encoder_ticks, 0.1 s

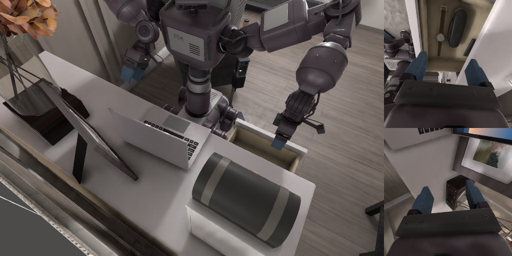R joints 150 43 -116 123 -92 61 6, 515 -17 1248, 65 -11 -75, 76 19 63, 70. L joints 47 129 -61 119 114 -57 -85, 383 562 1122, 12 0 -99, 99 0 12, 83. Torso joints 248. Camera 941 524 1829, -49 -31 -82, -53 85 -1
3752,2537,727,3443,1002,2744,2119,70,2580,3518,1352,3405,3347,1403,1079,83,248

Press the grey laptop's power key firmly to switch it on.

done
